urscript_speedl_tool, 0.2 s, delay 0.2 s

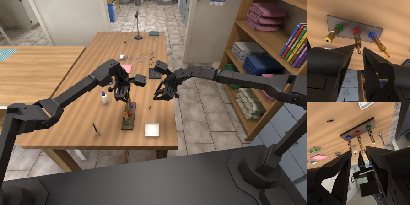R 7 471 514, -68 72 12, -22 -4 -98, 30. L -132 521 542, 10 99 10, 4 -10 99, 18. Camera 649, 0 71 71, 100 0 0

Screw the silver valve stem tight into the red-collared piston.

speedl(in_tool([0.000, 0.000, 0.000, 0.00, 0.00, 0.00]), a=5) # right
rq_move(139) # right
speedl(in_tool([0.001, 0.005, -0.002, -0.03, 0.00, -2.06]), a=5) # left
rq_move(186) # left
